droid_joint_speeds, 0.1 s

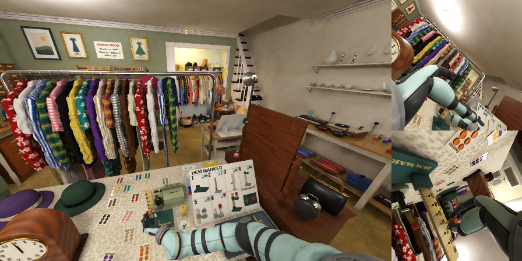R joints 40 22 -75 70 -61 -42 28, 552 -24 153, 99 -9 15, 13 93 -34, 9, tips 13 28 104, 20 49 105, 5 49 105. L joints -11 42 -26 104 -1 43 92, 347 182 266, 21 -96 17, -92 -25 -30, 81, tips 13 10 103, 18 -89 104, 3 -89 105. Torso joints 373. Base. Camera 87 -39 779, 82 -40 -41, -43 -90 1

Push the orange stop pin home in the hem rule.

[0.07, -0.05, -0.01, -0.19, -0.11, 0.07, 0.16, 1.00, 0.000, 0.000, 0.000, 0.000, 0.000, 0.000, 0.000, 0.000, 0.000, 0.00, 0.00, 0.00, -0.01, 0.00, 0.00, 0.00, 0.00, 0.000, 0.000, 0.000, 0.000, 0.000, 0.000, 0.000, 0.000, 0.000, 0.000, 0.000, 0.000, 0.00]
